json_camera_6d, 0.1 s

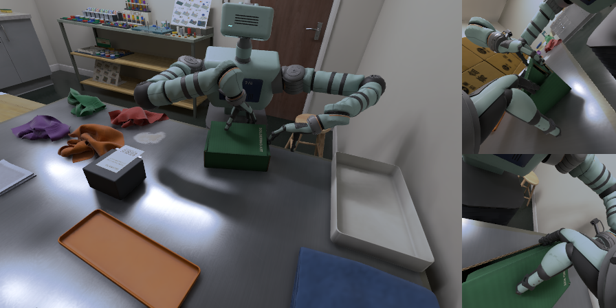R 28 -94 809, -23 83 51, 85 -9 53, 81, tips 12 -11 103, 18 88 105, 4 90 106. L 180 -32 811, -38 74 55, 92 32 21, 81, tips 13 7 104, 18 -86 105, 3 -86 105. Base. Camera 509, 7 -80 -59
{"right": {"position": [0.028, -0.094, 0.809], "rotation": [-0.484, -0.546, 0.684, 0.846, -0.091, 0.526], "gripper": 0.081, "thumb": [0.012, -0.011, 0.103], "index": [0.018, 0.088, 0.105], "middle": [0.004, 0.090, 0.106]}, "left": {"position": [0.180, -0.032, 0.811], "rotation": [0.018, -0.587, 0.810, 0.923, 0.321, 0.212], "gripper": 0.081, "thumb": [0.013, 0.007, 0.104], "index": [0.018, -0.086, 0.105], "middle": [0.003, -0.086, 0.105]}, "base": [0.000, 0.000, 0.000]}

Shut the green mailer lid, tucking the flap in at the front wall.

{"right": {"position": [0.027, -0.090, 0.822], "rotation": [-0.476, -0.550, 0.686, 0.873, -0.201, 0.445], "gripper": 0.081, "thumb": [0.012, -0.011, 0.104], "index": [0.018, 0.089, 0.104], "middle": [0.000, 0.087, 0.106]}, "left": {"position": [0.180, -0.026, 0.816], "rotation": [0.026, -0.593, 0.805, 0.935, 0.299, 0.191], "gripper": 0.066, "thumb": [0.013, 0.007, 0.105], "index": [0.018, -0.086, 0.105], "middle": [0.005, -0.073, 0.107]}, "base": [0.000, 0.000, 0.000]}
